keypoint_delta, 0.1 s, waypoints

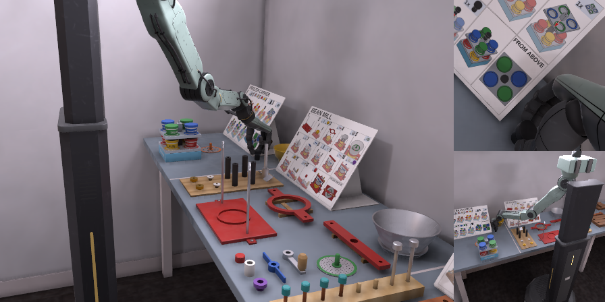R 146 555 1852, 0 100 0, 85 0 52, 30, tips 20 30 149, 31 78 150, 8 80 150, -13 48 79. Base. Camera 600, 1 29 96, 100 -2 0

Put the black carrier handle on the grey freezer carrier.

R498471500515500505486500496t501515497i498491498m500492498r500500495 B500500500
